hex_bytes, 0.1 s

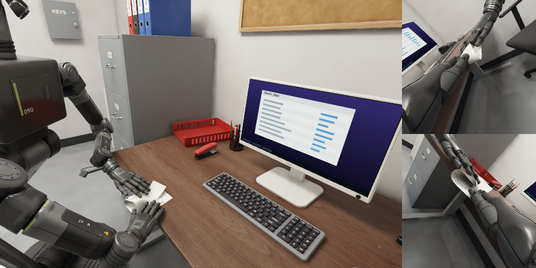R -184 609 540, 5 91 41, 11 -41 91, 30, tips 56 104 75, 27 144 96, 4 154 101, -17 144 96, -40 123 85. L -277 596 700, 36 91 -22, -77 42 47, 28, tips 55 -104 74, 29 -141 100, 5 -153 103, -18 -140 102, -40 -124 84. Camera 1285, 1 39 92, 100 -2 0

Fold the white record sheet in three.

800800800800800800D6E8008008008008008008008008007F28088168008008007E88257DA7FC80D83AB15800800800800800800800800800800800800800800800
